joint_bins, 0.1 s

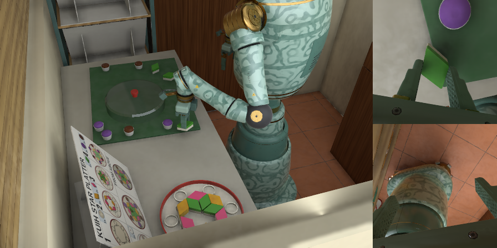R joints 32 44 -70 119 71 -103 101, 294 -175 -8, 0 1 -100, 0 -100 -1, 110. L joints -33 22 27 137 82 -131 67, 182 392 58, 0 0 -100, 34 -94 0, 35. Torso joints 377. Base. Camera -429 1288 1034, 41 -61 -67, -83 -56 0

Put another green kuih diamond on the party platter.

128 128 128 128 128 128 128 255 120 125 145 125 134 133 111 73 128 128 128 128
